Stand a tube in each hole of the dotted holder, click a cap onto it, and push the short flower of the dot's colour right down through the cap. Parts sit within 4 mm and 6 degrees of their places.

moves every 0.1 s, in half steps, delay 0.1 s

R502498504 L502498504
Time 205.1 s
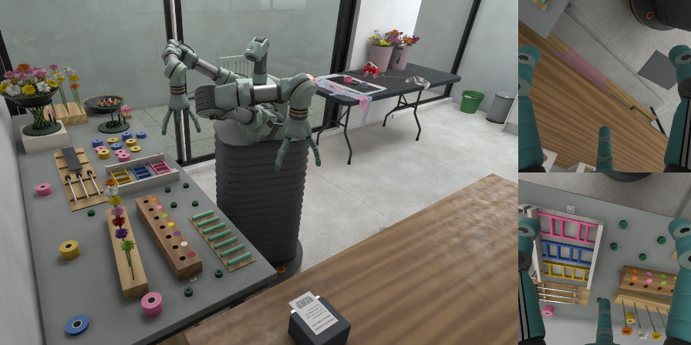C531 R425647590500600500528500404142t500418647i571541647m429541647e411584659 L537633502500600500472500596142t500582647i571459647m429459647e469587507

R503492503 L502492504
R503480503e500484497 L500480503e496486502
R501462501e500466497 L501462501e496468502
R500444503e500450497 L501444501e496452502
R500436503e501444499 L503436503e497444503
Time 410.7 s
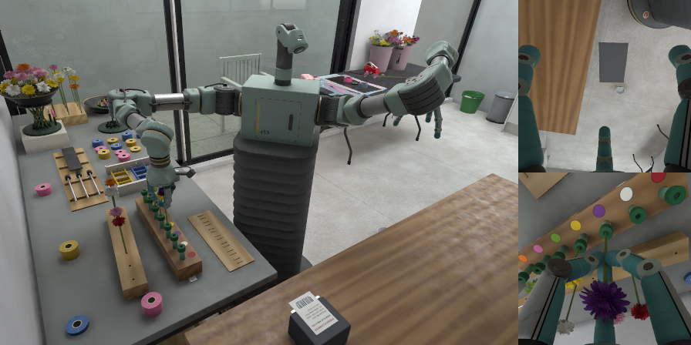C531 R433665476498600502456501410000t500493646i507504646m494504647e391601530 L650611531500600500402500520142t500582647i571459647m429459647e614565474

R500568503
R500552503
R500536503499500499500
hold
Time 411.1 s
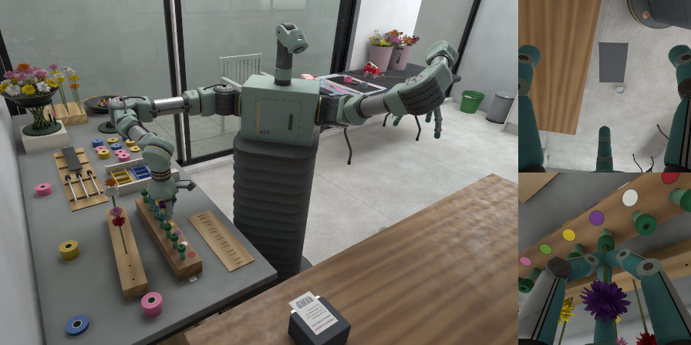C531 R433677476499600501456501410000t500493646i507504646m494504647e391608531 L649611531500600500402500520142t500582647i571459647m429459647e614565474

R501506501
hold
hold
hold
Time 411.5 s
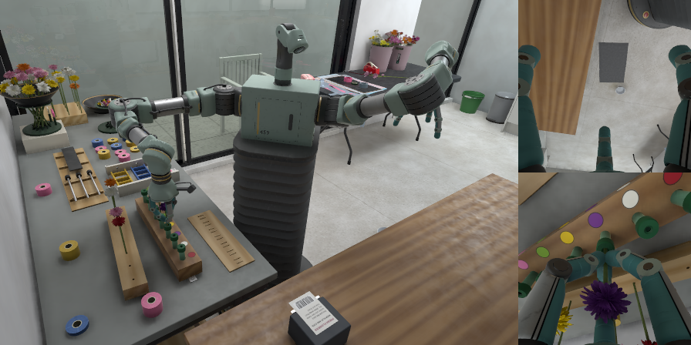C531 R433679475500600501456501410000t500493646i507504646m494504647e391610531 L650611531500600500402500520142t500582647i571459647m429459647e614565474

Rt500506497i492496496m509495495
Rt500502499i497499498m503498498
Rt500499500i501500500m499500500
Rt500498500i502501500m498501500
Rt500497500i503502500m497502500
Rt500496500i504502500m496502500
Rt500488500i510506500m489506500
Rt500481500i516509500m484510500
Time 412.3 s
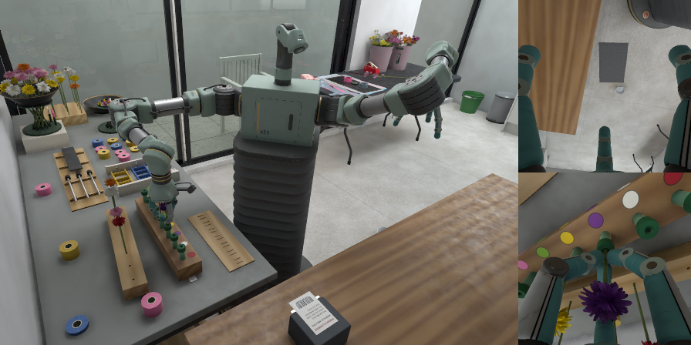C531 R433679475500600501456501410007t500489646i511506646m490505647e391610531 L649611531500600500402500520142t500582647i571459647m429459647e614565474

R500496503t500475500i521512500m479513500
Rt500481500i517510500m482510500
hold
Rt500496500
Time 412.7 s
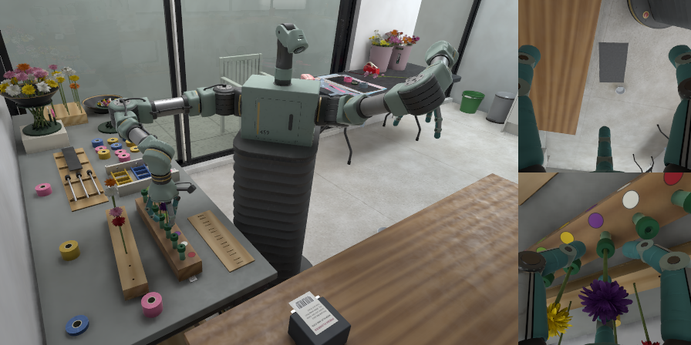C531 R433679475500600501456501410053t500464647i530517647m471517647e391610531 L650611531500600500402500520142t500582647i571459647m429459647e614565474

hold
Rt500499500
R499492501
R499468501
R499442501
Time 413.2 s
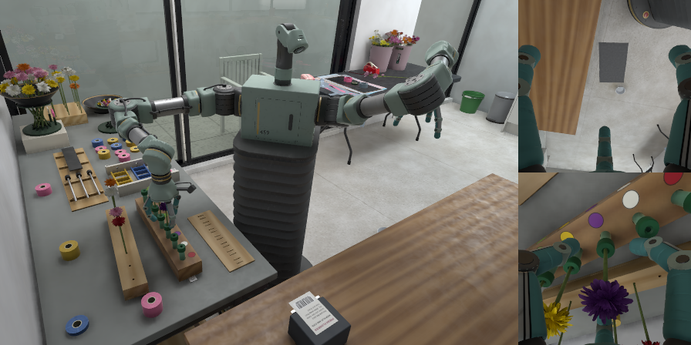C531 R433679475500600501456501410064t500460647i534520647m465520647e391610531 L649611531500600500402500520142t500582647i571459647m429459647e614565474

R501424501
R502422504
R500418503500496500500
R494416500500490500500
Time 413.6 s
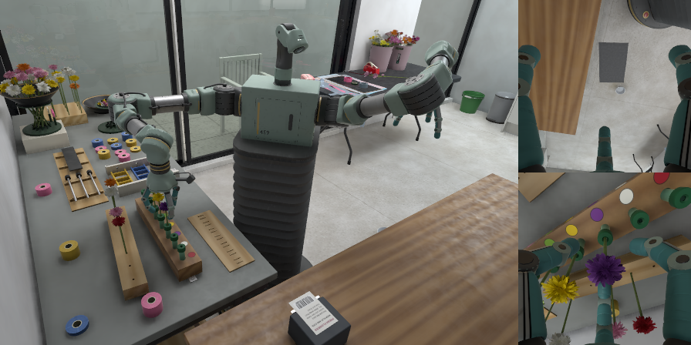C531 R433668475500600501456501410064t500460647i534520647m465520647e391604532 L649611531500600500402500520142t500582647i571459647m429459647e614565474

R471430496500470500500
R442452490500448500500
R400478482500426500500
R371494475500414500500
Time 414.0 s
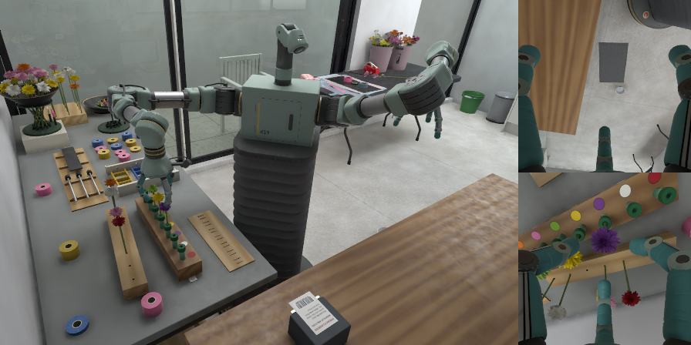C531 R429656475500600500469500405064t500460647i534520647m465520647e390599534 L650611531500600500402500520142t500582647i571459647m429459647e614565474

R360504472500412500500
R369508475500418500500
R397508482499434501500
R427506488499452501500
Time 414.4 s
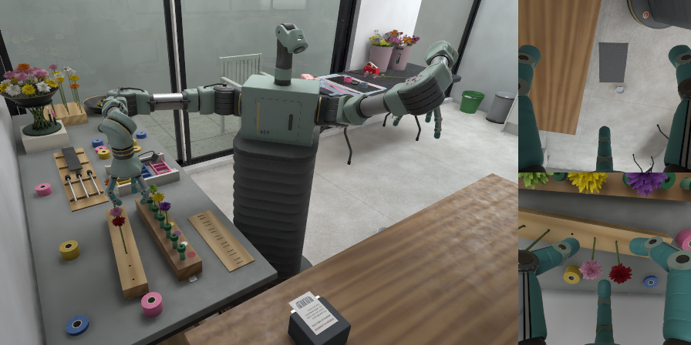C531 R406656470501600501519501402064t500460647i534520647m465520647e388604538 L649611531500600500402500520142t500582647i571459647m429459647e614565474

R462502495499472501500
hold
hold
hold
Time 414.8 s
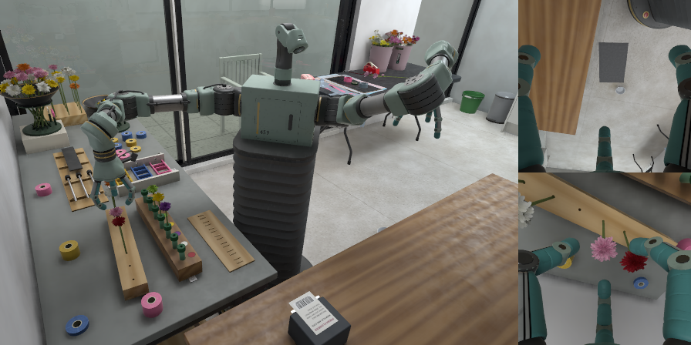C531 R396657469501600501540500408064t500460647i534520647m465520647e388606538 L649611531500600500402500520142t500582647i571459647m429459647e614565474

hold
hold
R503496500
hold
hold
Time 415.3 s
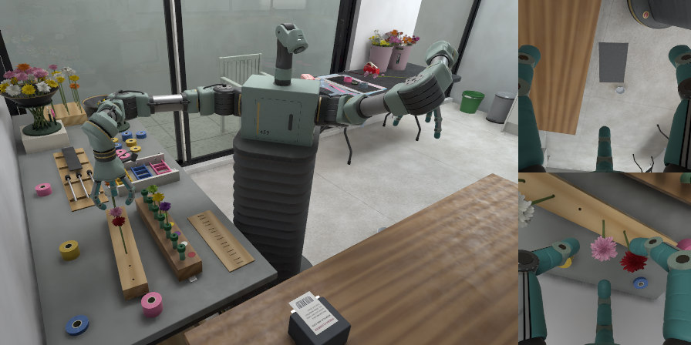C531 R397657469500600500540500408064t500460647i534520647m465520647e388606538 L649611531500600500402500520142t500582647i571459647m429459647e614565474

hold
R497538503t500504500i497498500m504498500
R493578502499500501500t500505500i496498500m505498500
R493606502t500505500i496498500
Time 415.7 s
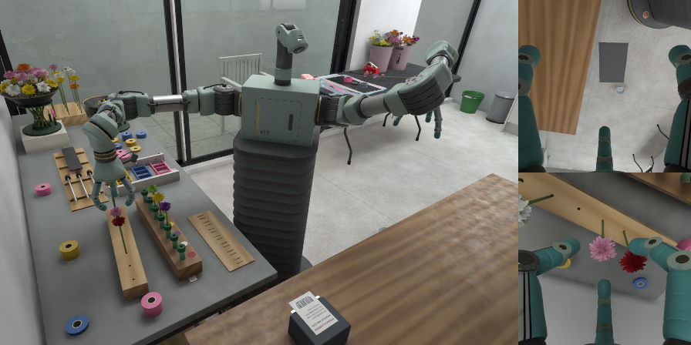C531 R397660469500600500540500408061t500462647i533519647m467519647e388606538 L650611531500600500402500520142t500582647i571459647m429459647e614565474

R496598502t500505500i496498500m505498500
R500574503t500505500i496497500m504497500
R500550503t500505500i496497500m504497500
R501528501t500505500i496497500m504497500
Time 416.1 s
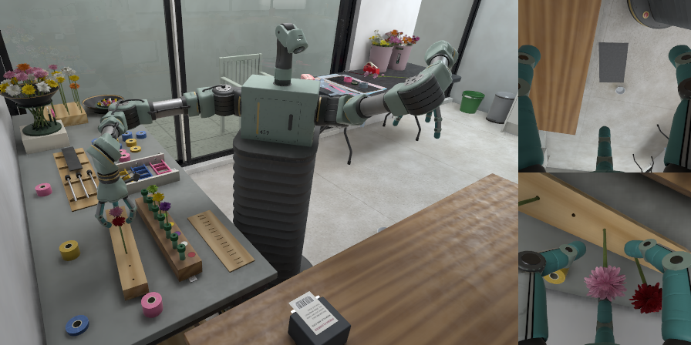C531 R396676469500600500540500408049t500468647i529516647m472516647e388614539 L649611531500600500402500520142t500582647i571459647m429459647e614565474

R501514501t500505500i496498500m504498500
Rt500505500i496498500m505498500
Rt500505500i496498500m505498500
R500498503t500505500i496498500m504497500
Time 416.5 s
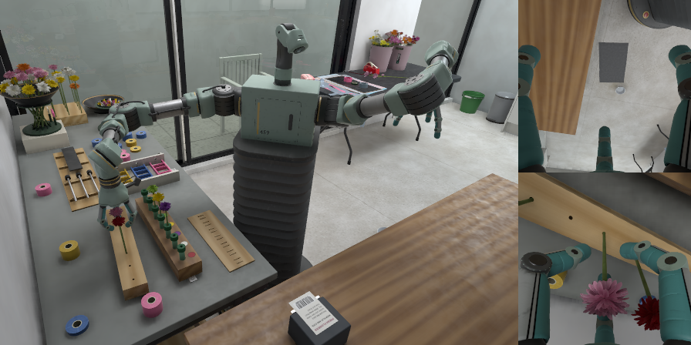C531 R396680468500600500540500408038t500474647i524514647m477513647e388616539 L649611531500600500402500520142t500582647i571459647m429459647e614565474

Rt500505500i496498500m504497500
Rt500505500i496498500m504497500
Rt500505500i496498500m505498500
Rt500505500i496498500m505498500
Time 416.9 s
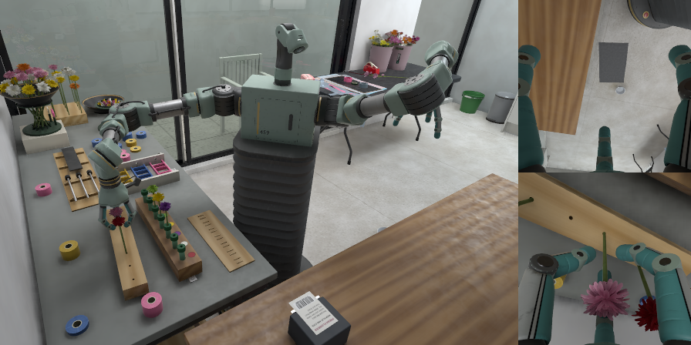C531 R396680469500600500540500408026t500481647i520511647m482510647e388616539 L649611531500600500402500520142t500582647i571459647m429459647e614565474

Rt500505500i496498500m505497500
Rt500505500i496497500m505497500
Rt500505500i496497500m505497500
Rt500505500i496497500m505497500
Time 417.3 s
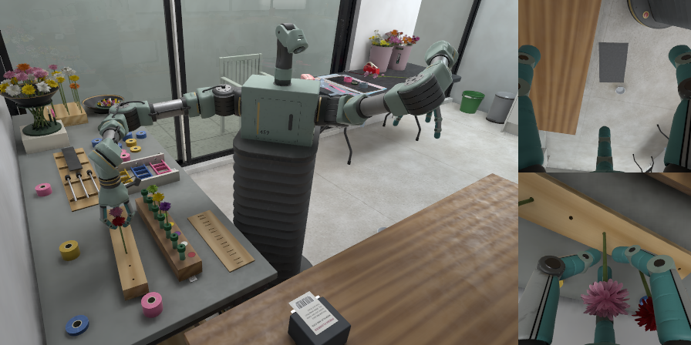C531 R396680469500600500540500408014t500487647i515509647m487507647e388616539 L649611531500600500402500520142t500582647i571459647m429459647e614565474

Rt500505500i495498500m505497500
Rt500505500i495498500m505497500
Rt500505500i495498500m505497500
Rt500500499i495497500m501499499
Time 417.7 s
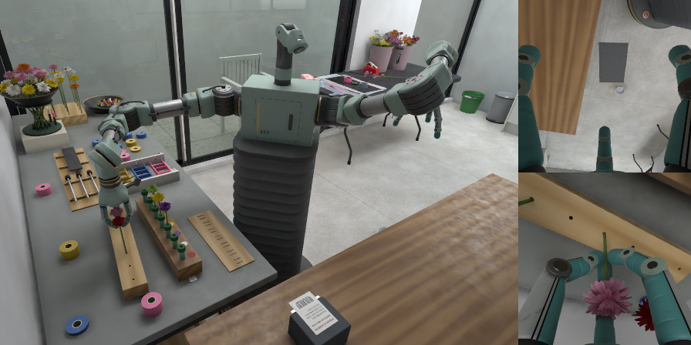C531 R396680469500600500540500408004t500492647i510506647m492505648e388616539 L649611531500600500402500520142t500582647i571459647m429459647e614565474

Rt500502499i499499499m503498498
Rt500505497i495497496m507495495
Rt500509496i493496495m511494494
R501488501m510494495
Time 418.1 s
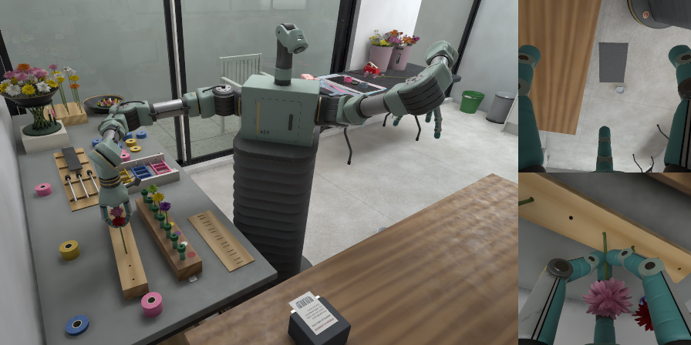C531 R396680469500600500540500408001t500493647i509505646m493504647e388616539 L649611531500600500402500520142t500582647i571459647m429459647e614565474

R501468501t500507497
R502442507i492496496
R507422522
R512414546
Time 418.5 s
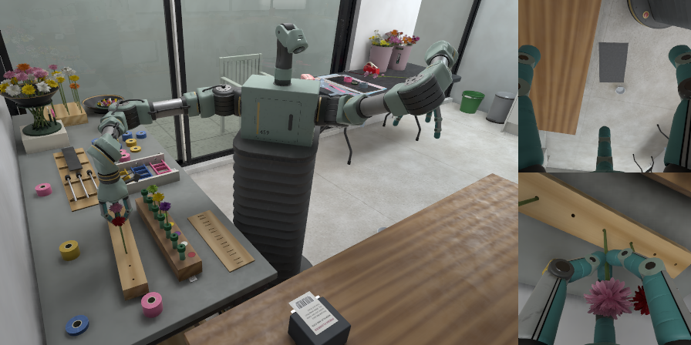C531 R396674469500600500540500408000t500494647i509505646m494504647e388614539 L649611531500600500402500520142t500582647i571459647m429459647e614565474

R521422584
R529432616
R533440639t500508496i490494495m511494494
R536442644i489494494m512493493
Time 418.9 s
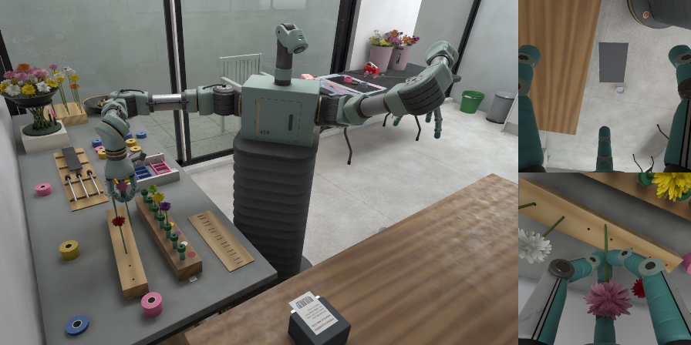C531 R400661483499600499540500408000t500494647i509505646m494504647e384608550 L649611531500600500402500520142t500582647i571459647m429459647e614565474

R535444640t500509495i489494493m512493492
R533450627
R527460601
R519472571
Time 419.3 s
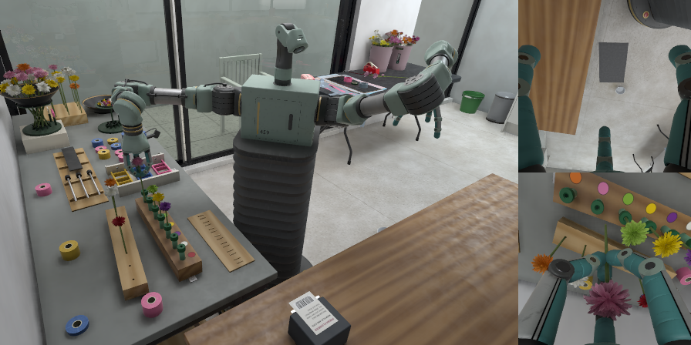C531 R406652506499600499540499408000t500494646i509505646m494504647e382605570 L649611532500600500402500520142t500582647i571459647m429459647e614565474

R510484536
Rt500506497i492496496m509495495
hold
hold
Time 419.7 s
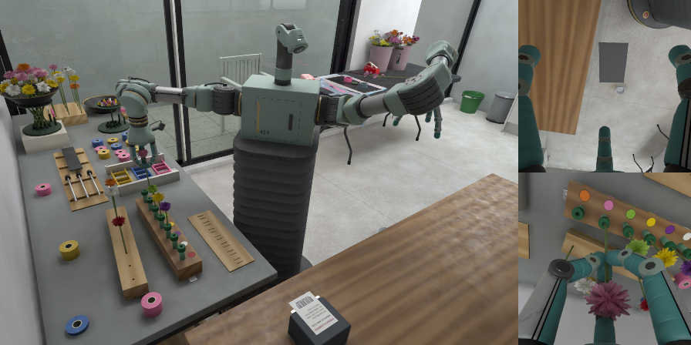C531 R408649513500600500540500408000t500494646i509505646m494504647e382605577 L649611531500600500402500520142t500582647i571459647m429459647e613565474

hold
R500512506496500504500
R500528506492500509500
R499540507492500509500
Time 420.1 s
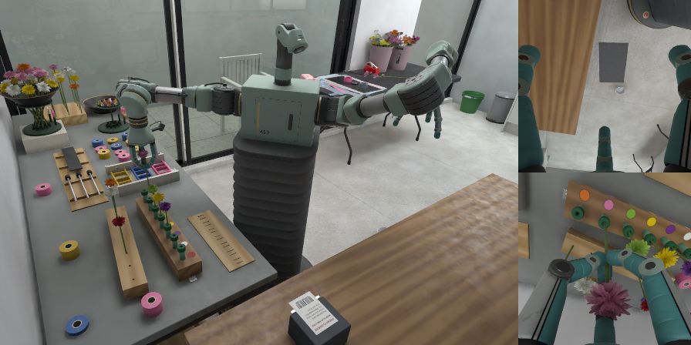C531 R408651513498600499540500408000t500494647i509505646m494504647e382605577 L649611531500600500402500520142t500582647i571459647m429459647e614565474

R502542504
R500550503
R500560500501500499500
R497572500503500497500
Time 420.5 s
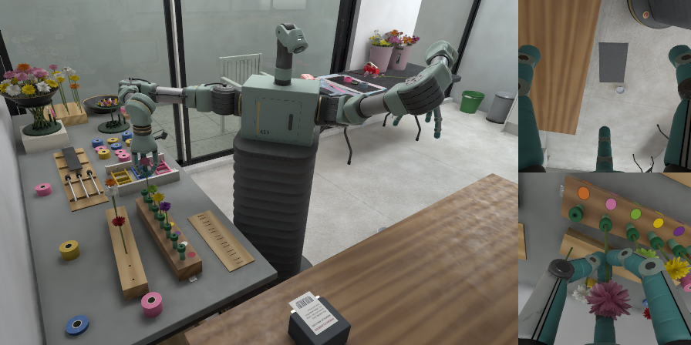C531 R408659513495600496540498408000t500494647i509505646m494504647e383607579 L649611532500600500402500520142t500582647i571459647m429459647e614565474

R497578500504500496500
R499576501504500496500
R500566503504500496500i491495495m510495494
R503550503503500494500t500507496i490495494m511494493
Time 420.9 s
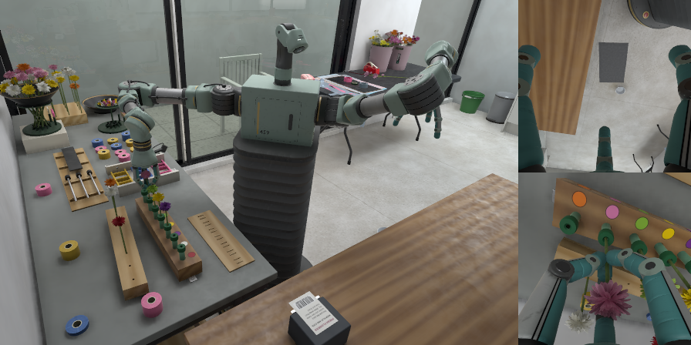C531 R407673513498600499540500408000t500494647i509505646m494504647e383608579 L649611531500600500402500520142t500582647i571459647m429459647e613565474

R503534503t500506497i492496496m509495495
R503518503
hold
Ri491496495
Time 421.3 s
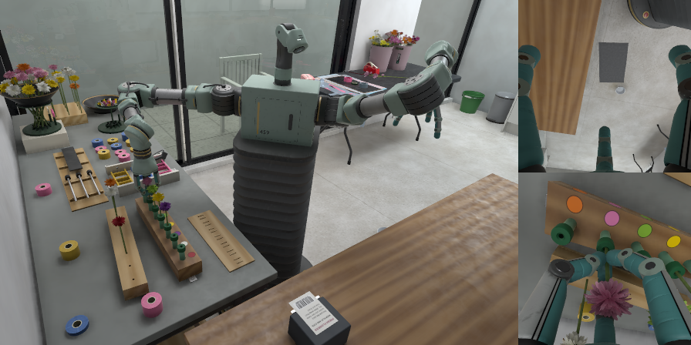C531 R408678513500600500540500408000t500494646i509505646m494504647e383609578 L649611531500600500402500520142t500582647i571459647m429459647e614565474

Rt500507496i490495494m511495493
Rt500508496i489494494m512494493
Rt500506497i491495496m509495495
Rt500502499i497499499m503498499
Rt500499500i501501500m499500500
Rt500498500i502501500m498501500
Rt500497500i503502500m497502500
